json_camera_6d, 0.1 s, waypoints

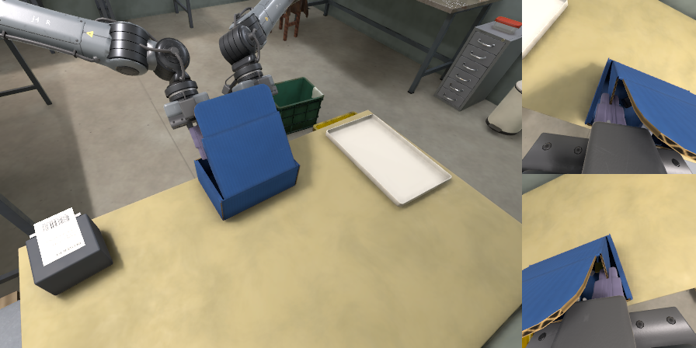R -123 -46 602, 33 93 15, -91 36 -20, 2. L 21 -110 668, 36 92 17, -75 39 -53, 2. Base. Camera 555, 4 -65 -76
{"right": {"position": [-0.123, -0.046, 0.602], "rotation": [0.244, 0.069, -0.967, -0.911, 0.359, -0.204], "gripper": 0.002}, "left": {"position": [0.021, -0.110, 0.668], "rotation": [0.555, -0.064, -0.830, -0.750, 0.393, -0.532], "gripper": 0.002}, "base": [0.000, 0.000, 0.000]}

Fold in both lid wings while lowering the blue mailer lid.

{"right": {"position": [-0.125, -0.043, 0.614], "rotation": [0.223, 0.004, -0.975, -0.903, 0.377, -0.205], "gripper": 0.000}, "left": {"position": [0.017, -0.107, 0.676], "rotation": [0.518, -0.134, -0.845, -0.761, 0.378, -0.527], "gripper": 0.000}, "base": [0.000, 0.000, 0.000]}
